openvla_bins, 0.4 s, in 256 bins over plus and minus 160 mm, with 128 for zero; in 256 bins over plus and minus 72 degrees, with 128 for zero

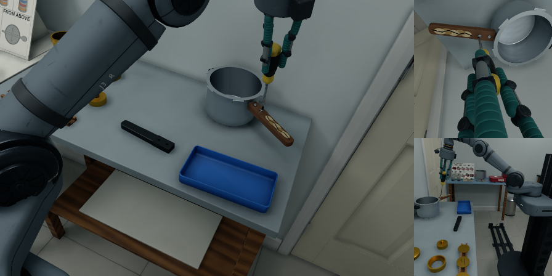R 141 -169 674, 4 57 82, -99 -9 11, 31. Base. Camera 592, 10 -71 -69

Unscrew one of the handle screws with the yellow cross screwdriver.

127 128 128 125 77 57 0 128 128 128
